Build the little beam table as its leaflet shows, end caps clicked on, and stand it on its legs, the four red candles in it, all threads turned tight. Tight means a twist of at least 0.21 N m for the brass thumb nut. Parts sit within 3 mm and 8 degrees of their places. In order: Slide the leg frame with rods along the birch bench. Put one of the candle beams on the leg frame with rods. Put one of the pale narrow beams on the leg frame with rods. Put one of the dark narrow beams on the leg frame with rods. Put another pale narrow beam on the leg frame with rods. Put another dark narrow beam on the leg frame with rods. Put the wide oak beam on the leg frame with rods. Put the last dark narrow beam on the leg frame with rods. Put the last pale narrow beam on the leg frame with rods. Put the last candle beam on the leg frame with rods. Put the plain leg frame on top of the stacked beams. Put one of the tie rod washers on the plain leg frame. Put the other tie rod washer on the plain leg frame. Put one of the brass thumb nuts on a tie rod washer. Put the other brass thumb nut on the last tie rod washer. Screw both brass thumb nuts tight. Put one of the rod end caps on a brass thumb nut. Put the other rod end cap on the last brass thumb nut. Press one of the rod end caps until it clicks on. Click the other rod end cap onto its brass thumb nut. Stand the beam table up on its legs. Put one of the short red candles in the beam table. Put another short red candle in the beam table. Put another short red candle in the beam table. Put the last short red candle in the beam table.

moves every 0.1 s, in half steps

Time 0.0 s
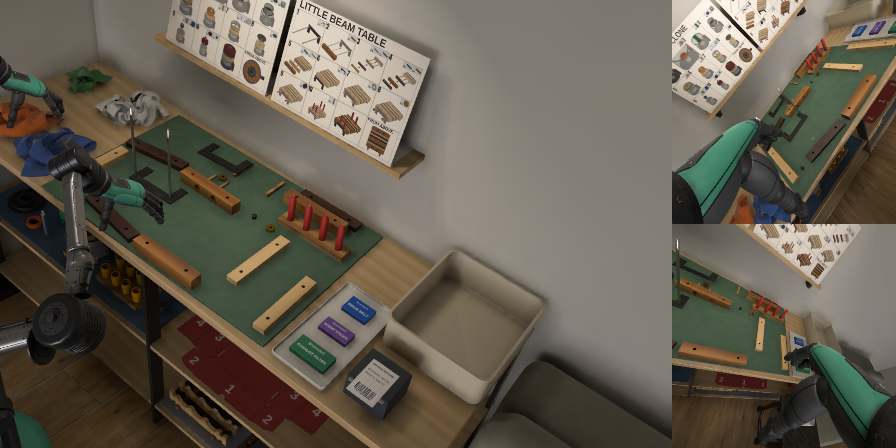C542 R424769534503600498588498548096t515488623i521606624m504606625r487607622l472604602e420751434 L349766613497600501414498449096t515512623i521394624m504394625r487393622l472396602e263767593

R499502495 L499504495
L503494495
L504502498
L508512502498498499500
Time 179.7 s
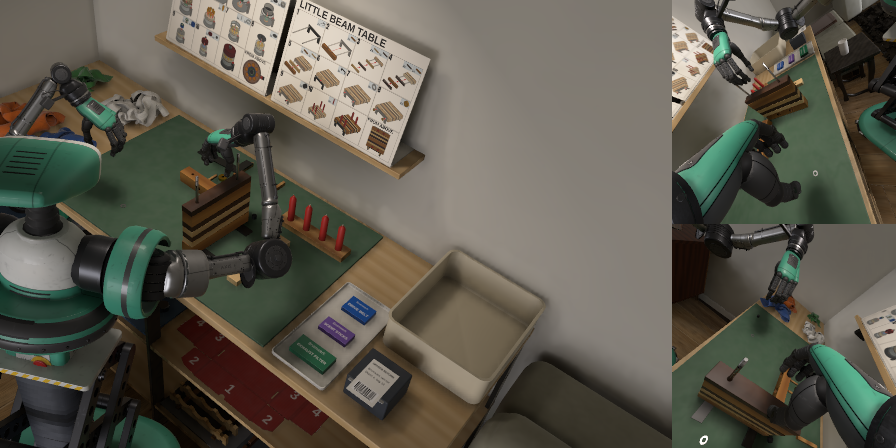C542 R463788614495600502420495560052t515513624i521580626m504580625r487581621l473583609e502795540 L383797632500600500403500526052t515487624i521420626m504420625r488419622l472417610e320800592

hold
hold
B500501499
B500507493
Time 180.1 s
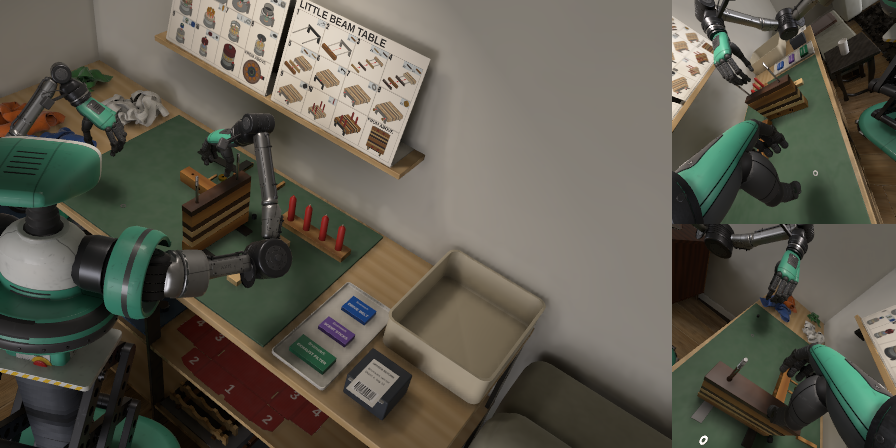C542 R463787614495600502420495560052t515513624i521580626m504580625r487581621l473583609e502794540 L383797632500600501403500526052t515487624i521420626m504420625r488419622l472417610e320800592

B499514483
L498500499498500499500 B499519478
B498519477
hold
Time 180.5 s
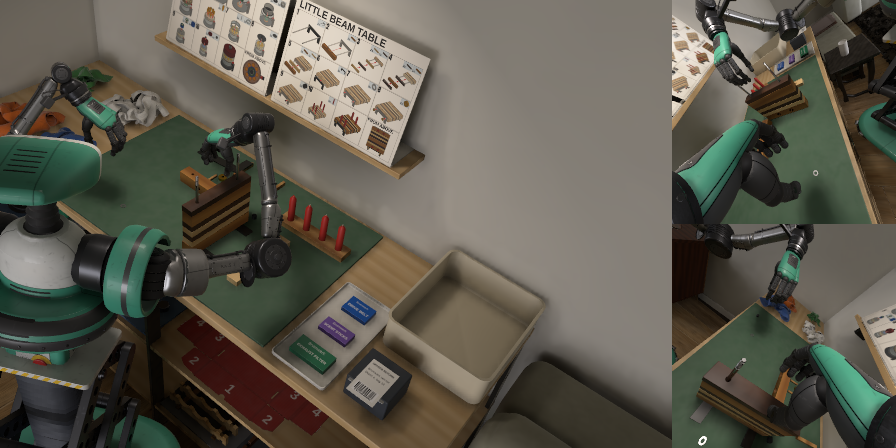C542 R463788614496600502421495561052t515513624i521580626m504580625r487581621l473583609e502794540 L383797633500600500404500526052t515487624i521420626m504420625r488419622l472417610e320800592

L499496497
hold
hold
hold
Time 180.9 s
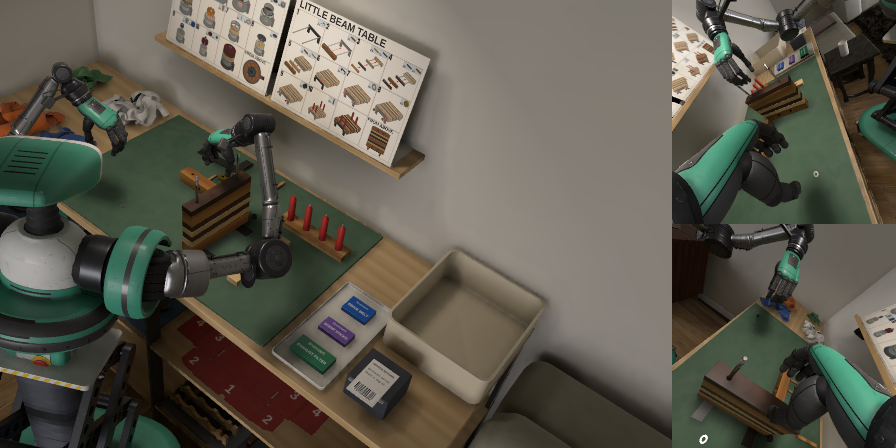C542 R463788614495600502421495561052t515513624i521580626m504580625r487581621l473583609e502794540 L383797633500600500404500526052t515487624i521420626m504420625r488419622l472417610e320800592

hold
hold
hold
hold
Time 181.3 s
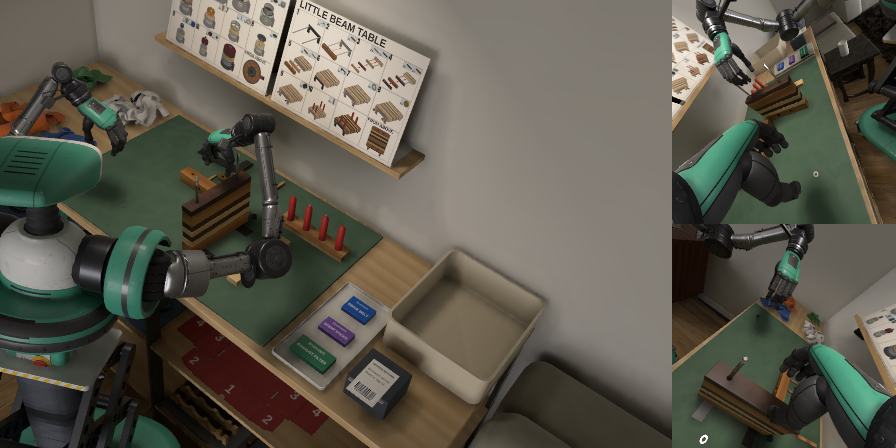C542 R464787614495600502421495561052t515513624i521580626m504580625r487581621l473583609e502794540 L384797632500600500404500526052t515487624i521420626m504420625r488419622l472417610e320800592

R499484497 B500500500
R499468497
R503464495
R504476493
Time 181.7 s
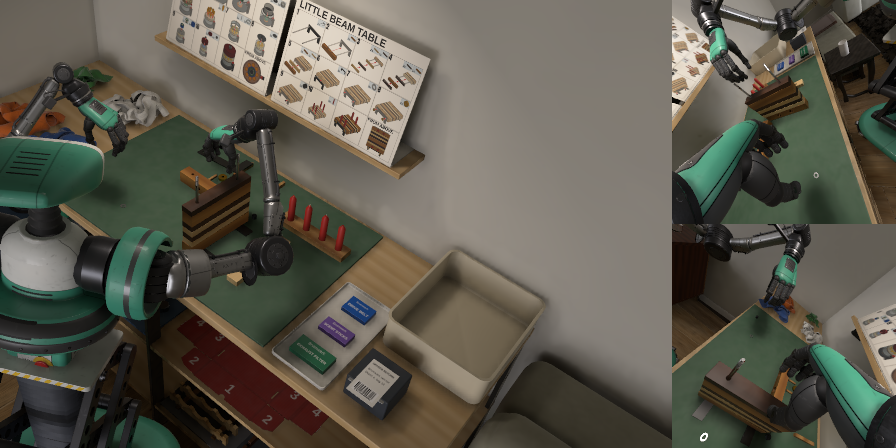C542 R465783613495600502421495561052t515513624i521580626m504580625r487581621l473583609e501792542 L384796632500600500404500527052t515487624i521420626m504420625r488419622l472417610e320800592

R504510489499500497500
R534550474498500496500t500499500i500501500m500501500r500501500l500501500
R560580457498502496500
R568594452498502496500
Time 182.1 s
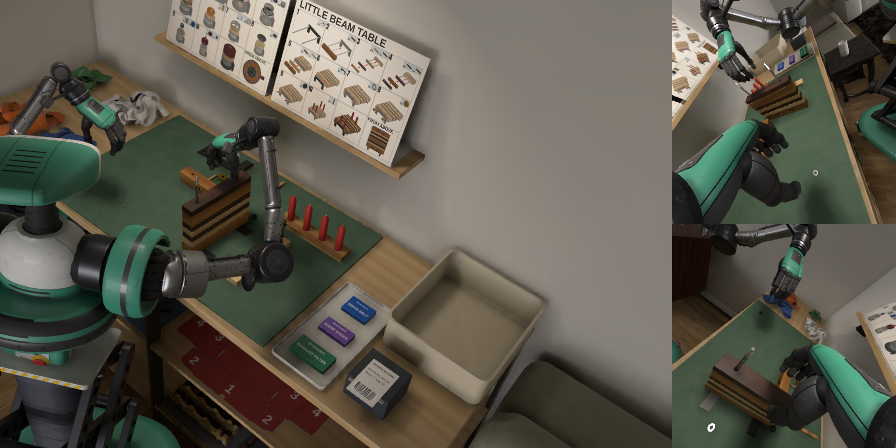C542 R469791610497600501421497561053t515513624i521580626m504581625r487581621l473583609e504795534 L383797632500600500404500526052t515487624i521420626m504420625r488419622l472417610e320800593

R564600454
R560604457498500496500
R559606458
R559608458e518472404
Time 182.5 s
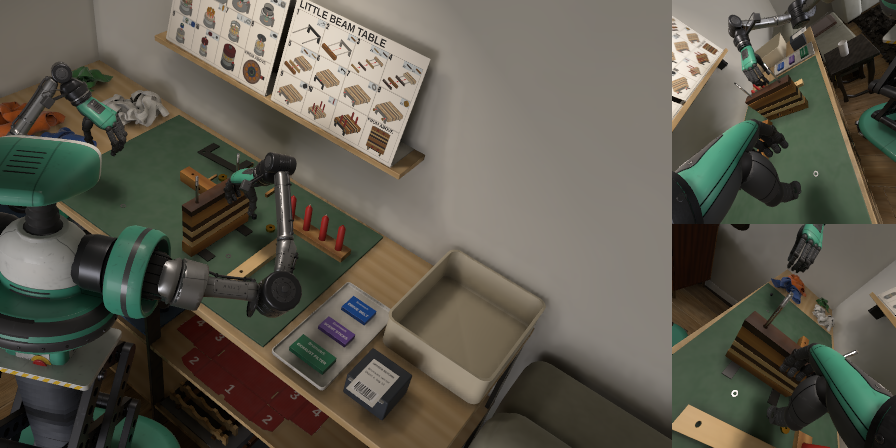C542 R482811601500600500421500561054t515512624i521581626m504581625r487581621l473584609e510797513 L383797633500600500404500526052t515487624i521420626m504420625r488419622l472417610e320800592

R556610461e512466417
R549608464e504482435
R539596470e496512456
R531582474e492528467
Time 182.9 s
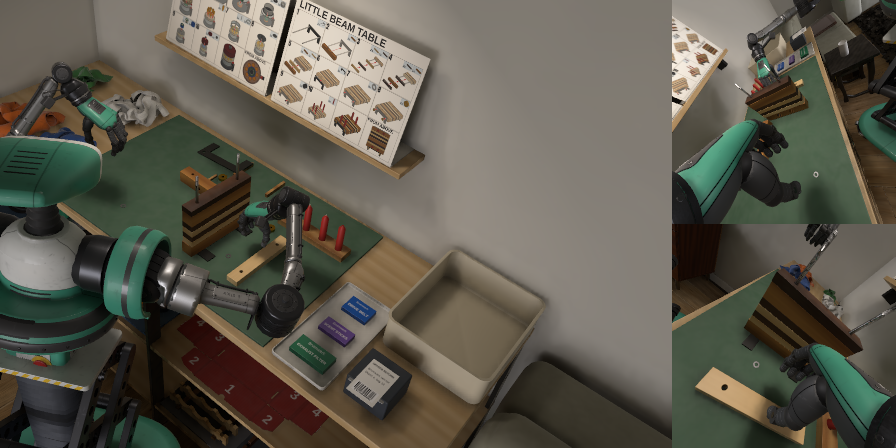C542 R492832594500600500421500561054t515512624i521581626m504581625r487581621l473584609e511794499 L384797632500600500404500526052t515487624i521420626m504420625r488419622l472417610e320800592

R520560482
R514538488
R507518492
hold
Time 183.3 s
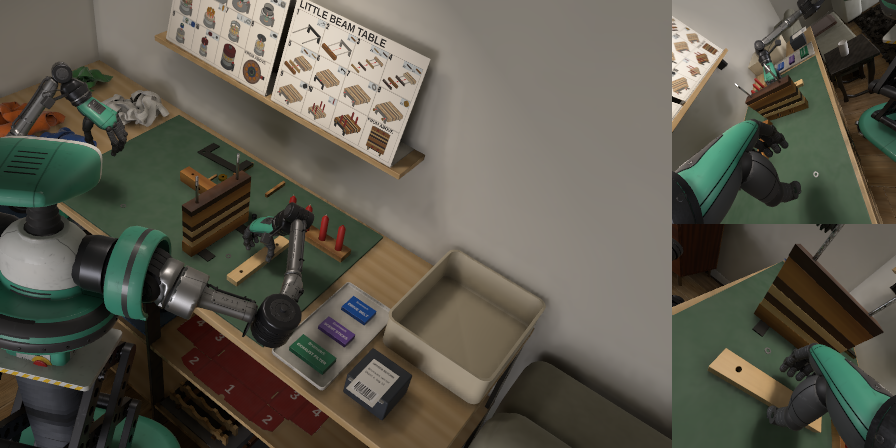C542 R496841591500600500421500561054t515512624i521581626m504581625r487581621l473584609e510798497 L384797632500600500404500526052t515487624i521420626m504420625r488419622l472417610e320800592

hold
R498500499500502500500
hold
hold
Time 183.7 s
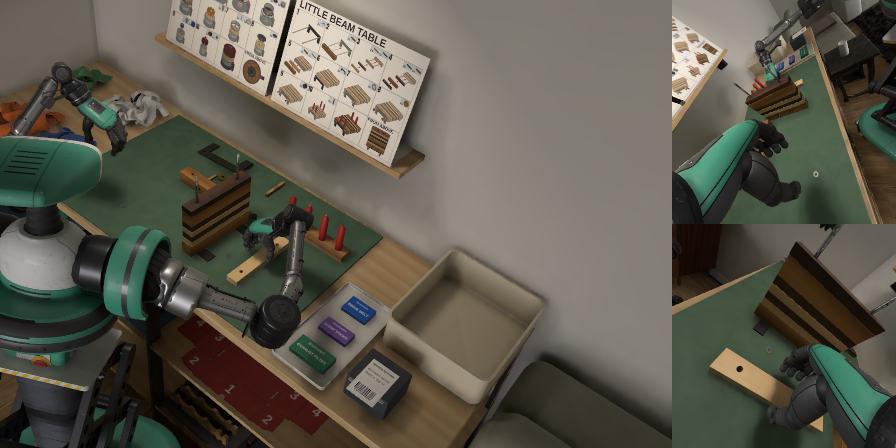C542 R496841591500600500421500562054t515512624i521581626m504581625r487581621l473584609e510798496 L384797632500600500404500526052t515487624i521420626m504420625r488419622l472417610e320800592

hold
R500506500501498498500
R501518503501496498500
R501528503
R502530501
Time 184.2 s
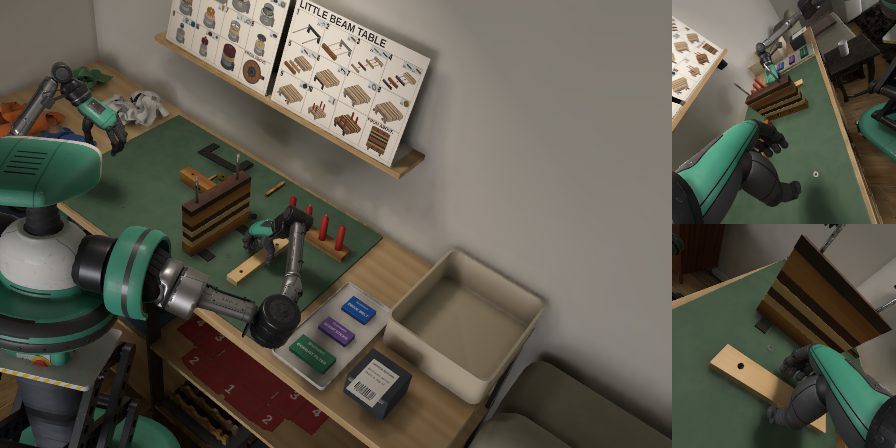C542 R496845592500600500420500560054t515512624i521581626m504581625r487581621l473584609e510799497 L384797632500600500404500526052t515487624i521420626m504420625r488419622l472417610e320800592

R500526500
R498516499
R498508499
hold
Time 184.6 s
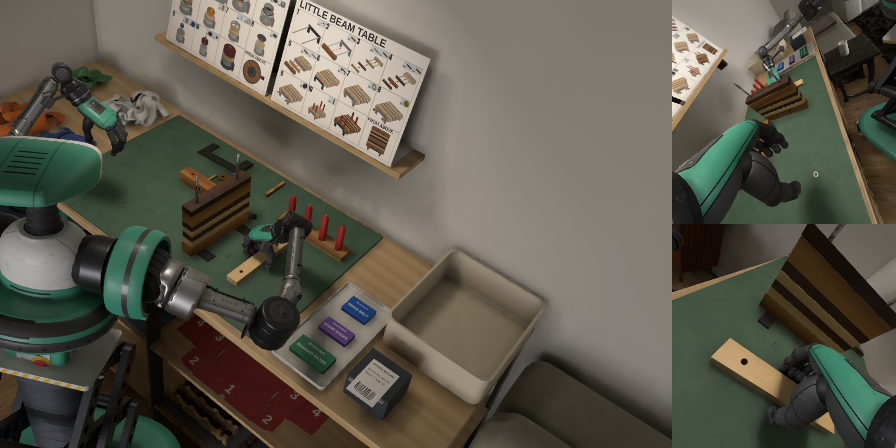C542 R496849592500600500420500560054t515512624i521581626m504581625r487581621l473584609e509801497 L384797632500600500404500526052t515487624i521420626m504420625r488419622l472417610e320800592

hold
Rt500503500i500497500m500497500r500497500l500496500
Rt500509500i500492500m500491500r500492500l500491500
Rt500512500i500488500m500488500r500488500l500487500
Rt500511500i500492500m500489500r500489500l500494500
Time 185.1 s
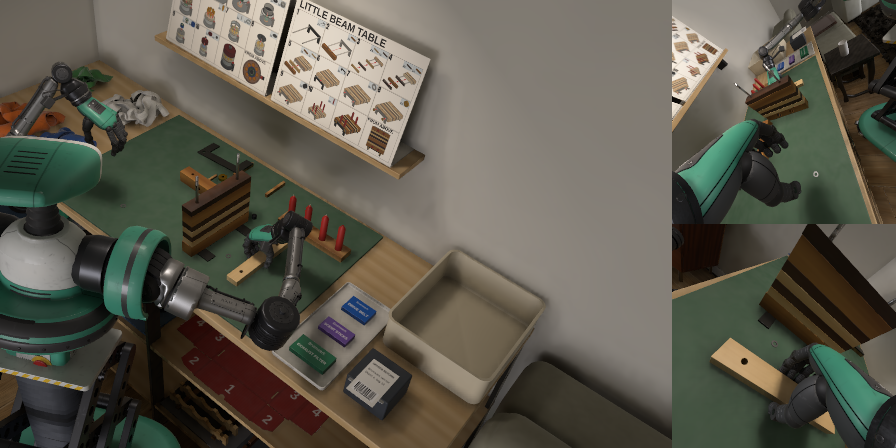C542 R496849592500600500420500560039t515519625i521574626m504574626r487574621l473575609e509801497 L384797632500600500404500526052t515487624i521420626m504420625r488419622l472417610e320800592

Rt501510498i500494499m500497499l500495500
Rt502524493i499488497m500495498r501497500l500497500
R501498498t504538485i499481494m500492496r501495499
R500490500t503536486
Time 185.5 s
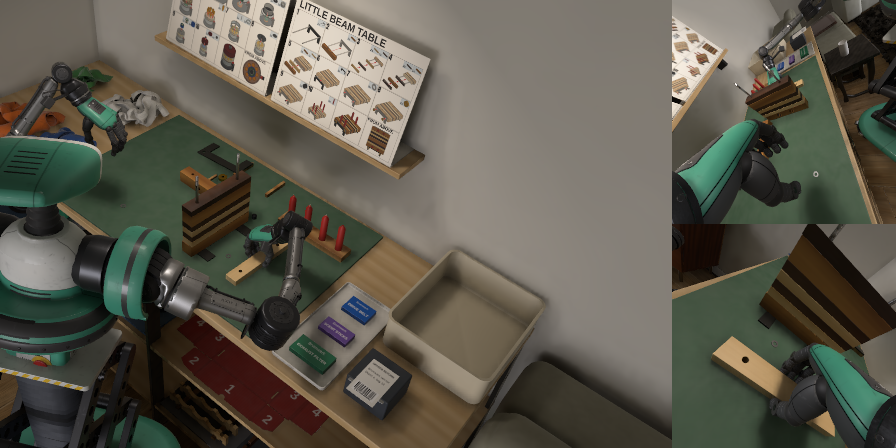C542 R496849592500600500420500560032t516524624i521571625m504571625r487570622l473570609e509801497 L384797632500600500404500526052t515487624i521420626m504420625r488419622l472417610e320800592

R500480500t503536486i500478493m501488496l500497500
R498464499t502533488i500478494
R499456497t501531489i499480494m501489497
R498458499t500528491i499483496m500491498
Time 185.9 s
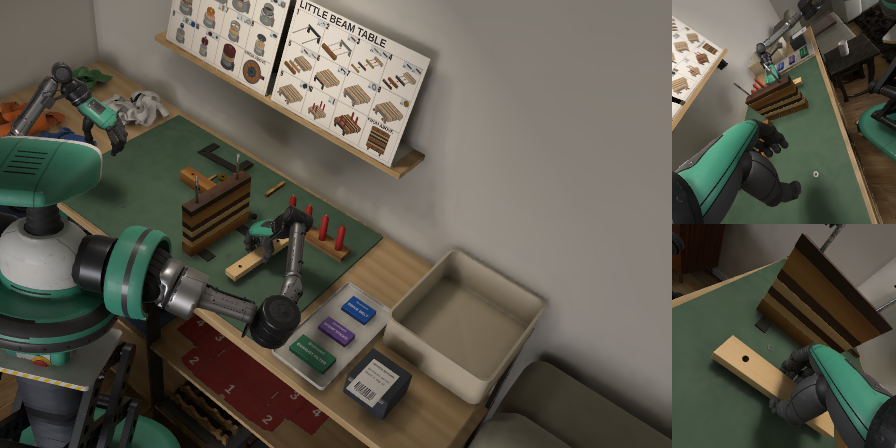C542 R496843592500600500420500560032t516524624i521571625m504571625r487570622l473567609e510799497 L384797632500600500404500526052t515487624i521420626m504420625r488419622l472417610e320800592

R500470500t500525492i499485496m500492498r500496499
R500484500t499522494i500486497m500493498
Rt499519495i500488497
Rt499518495m500494498
